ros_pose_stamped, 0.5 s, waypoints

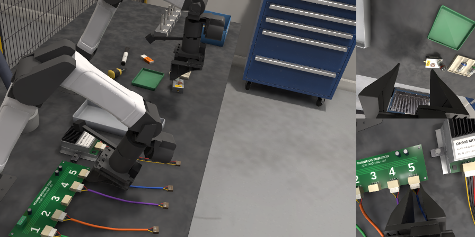R 273 -163 24, -38 3 -92, 7 100 0, 20. L 397 293 109, 1 0 -100, -3 100 0, 75. Camera 519 -833 747, -6 80 -59, 98 16 13
right_pose: {position: {x: 0.2732, y: -0.1632, z: 0.0239}, orientation: {x: -0.036, y: -0.980, z: -0.006, w: 0.195}}
right_gripper: {position: 0.0201}
left_pose: {position: {x: 0.3975, y: 0.2927, z: 0.1089}, orientation: {x: -0.016, y: 1.000, z: 0.002, w: 0.006}}
left_gripper: {position: 0.0750}

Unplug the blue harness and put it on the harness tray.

right_pose: {position: {x: 0.3291, y: -0.1625, z: 0.0142}, orientation: {x: -0.042, y: -0.995, z: -0.026, w: 0.085}}
right_gripper: {position: 0.0101}
left_pose: {position: {x: 0.3975, y: 0.2926, z: 0.1089}, orientation: {x: -0.016, y: 1.000, z: 0.002, w: 0.006}}
